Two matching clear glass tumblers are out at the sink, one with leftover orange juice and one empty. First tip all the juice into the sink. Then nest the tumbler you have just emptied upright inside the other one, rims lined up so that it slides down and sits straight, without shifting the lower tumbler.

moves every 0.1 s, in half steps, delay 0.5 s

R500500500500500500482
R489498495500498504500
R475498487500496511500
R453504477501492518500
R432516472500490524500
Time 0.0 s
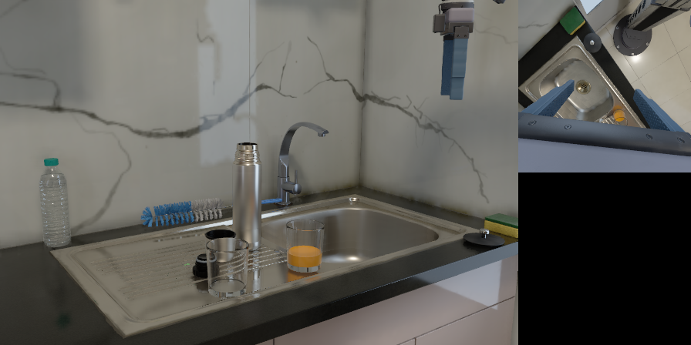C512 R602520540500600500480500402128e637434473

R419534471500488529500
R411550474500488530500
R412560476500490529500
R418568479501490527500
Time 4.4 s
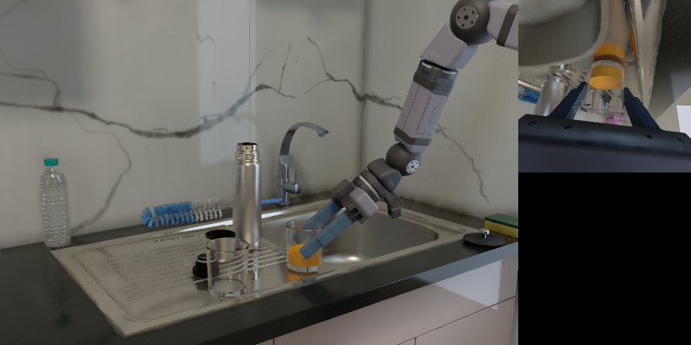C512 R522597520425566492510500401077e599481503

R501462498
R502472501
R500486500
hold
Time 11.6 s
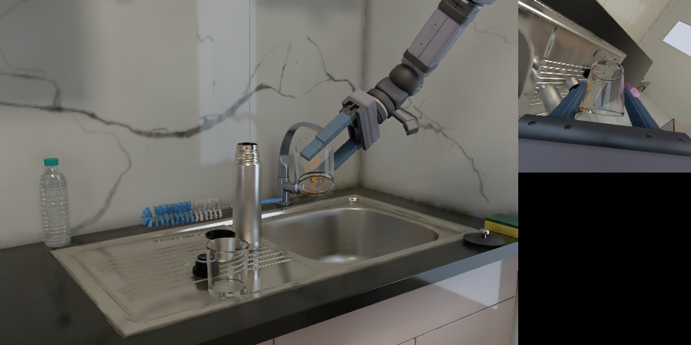C512 R524554512428562469473434430077e612456495

R443516466532486506500
R442520468532488507500
R439526471533488510500
R438530472531488509500
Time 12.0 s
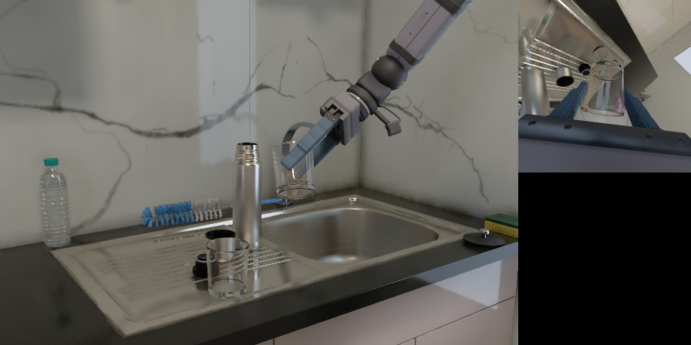C512 R513554504430567477483453414077e608453486

R443532477529488508500
R448530479525488509500
R455528482519490506500
R463524486513492506500
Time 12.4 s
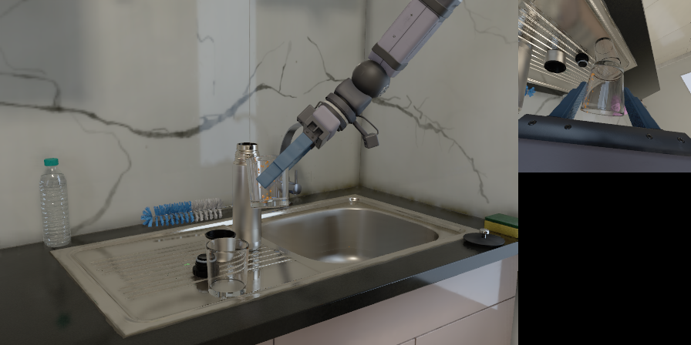C512 R501559496428569487494475403077e601455480

R473518488
R482512492501496503500
R491504496
R498500499500500500500
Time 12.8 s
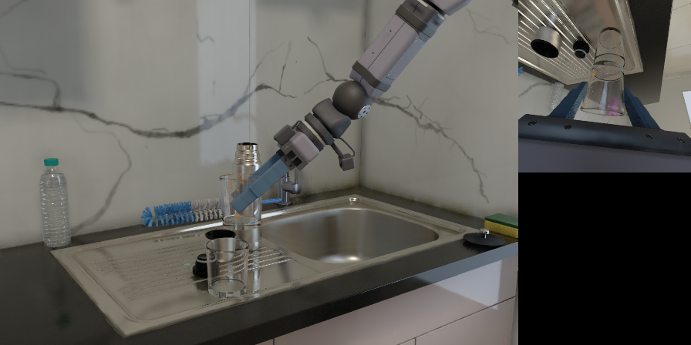C512 R489566491426567494504495400077e592462476

hold
hold
hold
hold
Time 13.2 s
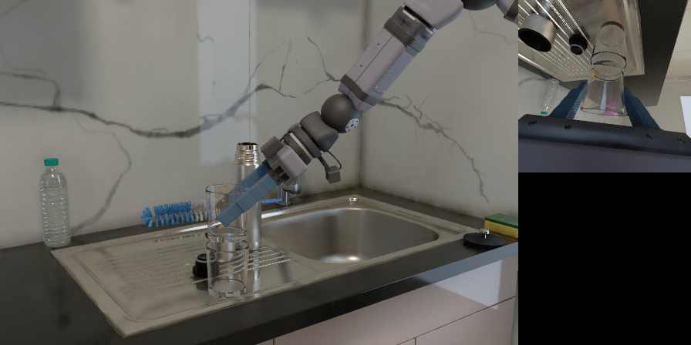C512 R483570489425565494508499400077e587468475

R502502501
R502506501
R502510501502500501500
R501510503
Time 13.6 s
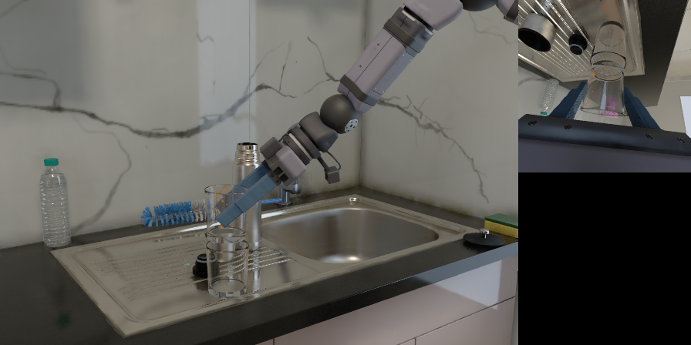C512 R483570489425566494507500400077e587468475

R502510501
R502508501
R500510500
R500510500
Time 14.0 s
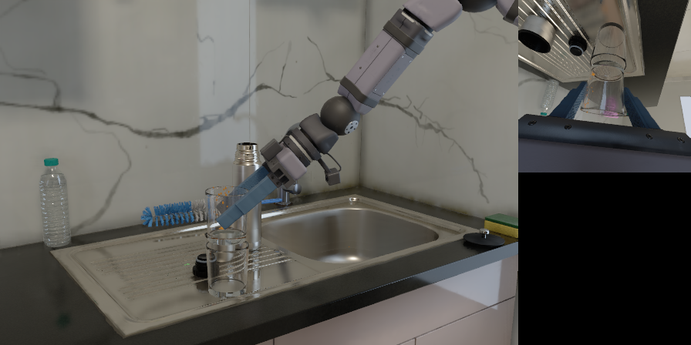C512 R484572489425566494508500400077e587469475

R500508500
R500508500
R500510500
R502510501
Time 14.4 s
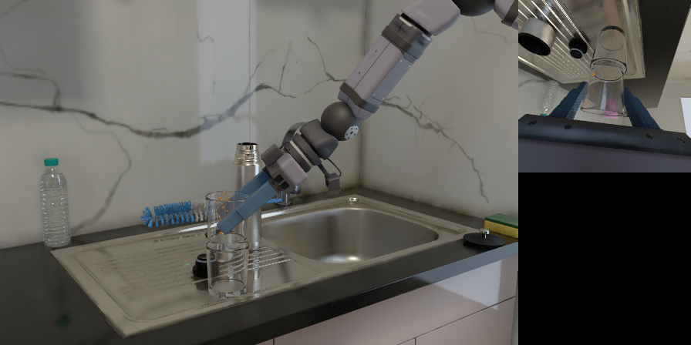C512 R484574489425566494508500400077e586470475

hold
hold
R500498500
hold
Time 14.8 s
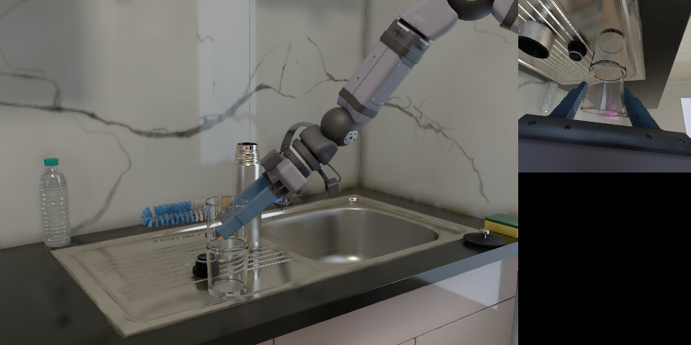C512 R484576489425565494508500400077e585472476

hold
R501502498
R501504498
hold
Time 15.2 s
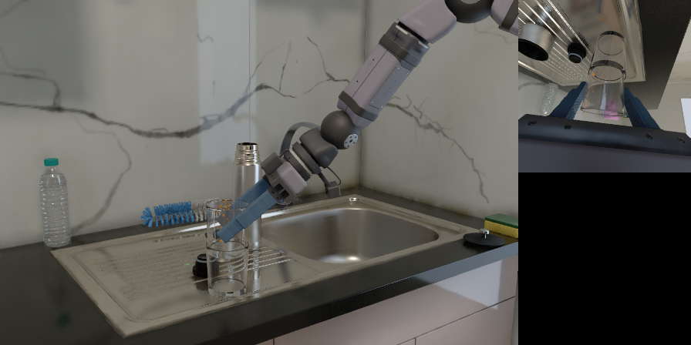C512 R484578489425566494508500400077e585473476

R500502500500500500535
hold
hold
hold
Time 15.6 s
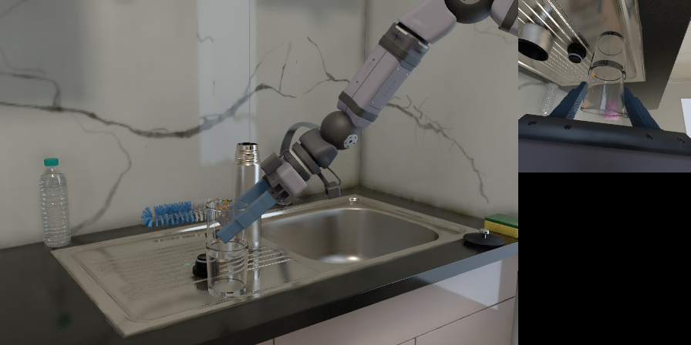C512 R484578489425566494508500400077e585473476

R504500502
R513492501
R523478502
R536462503
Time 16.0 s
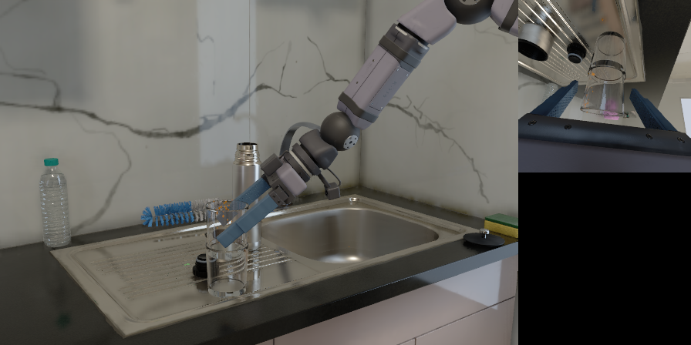C512 R484578489425565495508500400112e585474476

R547452503
R556442503
R559438504
R554442502
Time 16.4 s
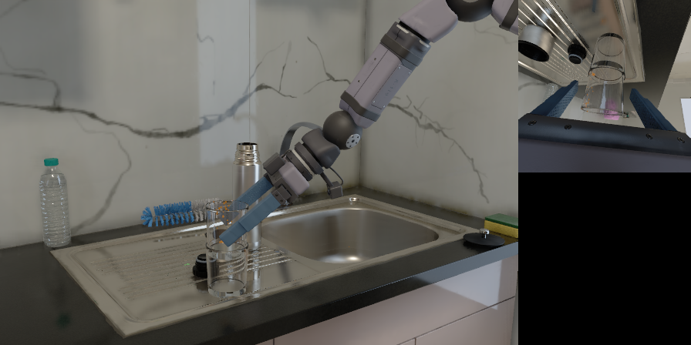C512 R485577489425565495508500400112e585473476

R543450502
R530462500
R522474501
R513486501
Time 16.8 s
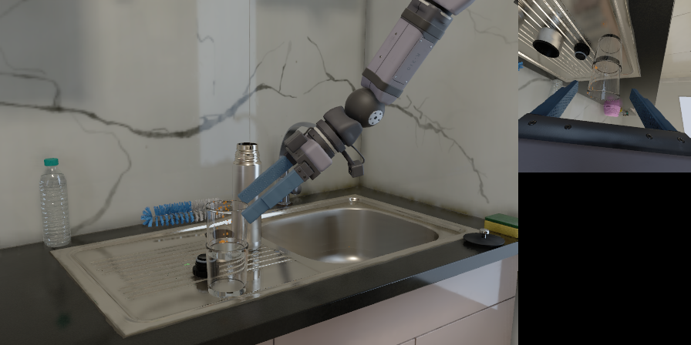C512 R496566490424565495507501400112e593461475

hold
hold
hold
hold
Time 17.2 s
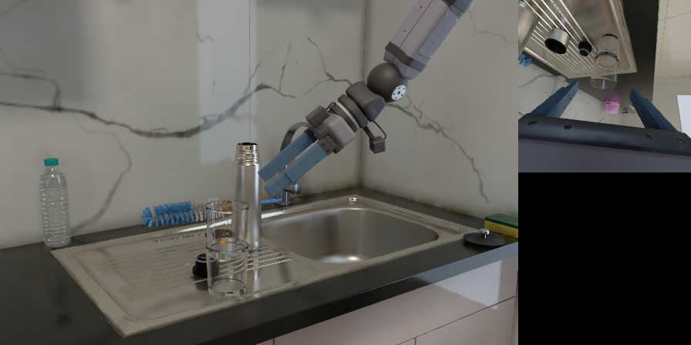C512 R504556490424565495508501400112e602451474

hold
hold
hold
hold
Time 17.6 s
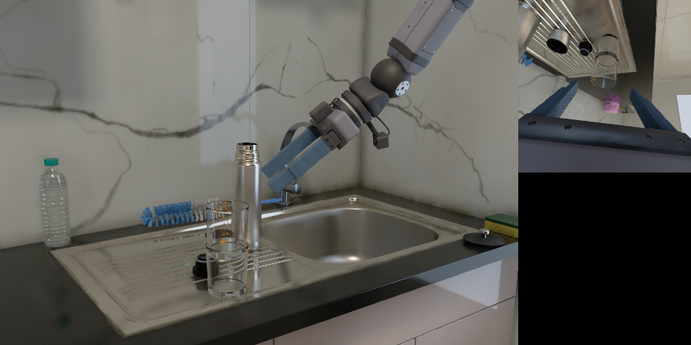C512 R505554491425565495508500400112e604449473

hold
hold
hold
hold
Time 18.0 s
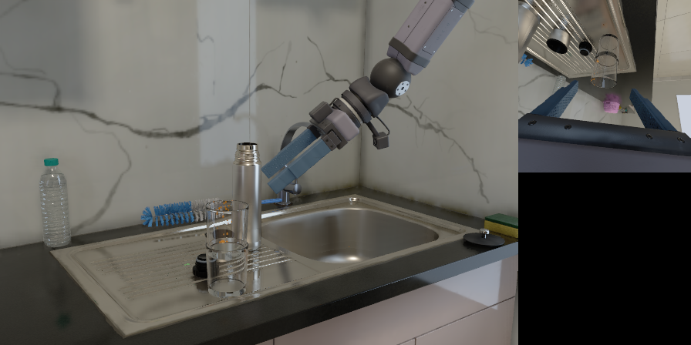C512 R505554490425565494508500400112e604449473

hold
hold
hold
hold
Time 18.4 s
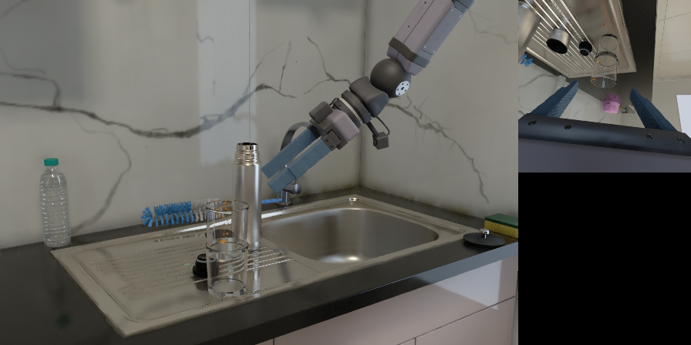C512 R505554490425565494508500400112e604449473

hold
hold
hold
hold
